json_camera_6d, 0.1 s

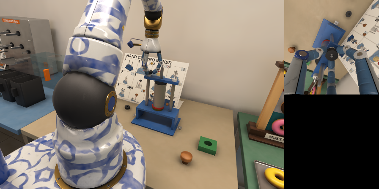R 31 -113 794, -6 90 43, 45 -36 82, 29, tips 0 -20 147, 19 11 147, -22 12 147. Base. Camera 511, 5 -90 -44
{"arm": {"position": [0.031, -0.113, 0.794], "rotation": [-0.893, -0.245, 0.378, 0.445, -0.362, 0.819], "gripper": 0.029, "thumb": [0.000, -0.020, 0.147], "index": [0.019, 0.011, 0.147], "middle": [-0.022, 0.012, 0.147]}, "base": [0.000, 0.000, 0.000]}

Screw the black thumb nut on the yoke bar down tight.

{"arm": {"position": [0.031, -0.112, 0.794], "rotation": [-0.878, -0.257, 0.404, 0.475, -0.353, 0.806], "gripper": 0.014, "thumb": [0.000, -0.018, 0.146], "index": [0.014, 0.008, 0.145], "middle": [-0.017, 0.009, 0.145]}, "base": [0.000, 0.000, 0.000]}
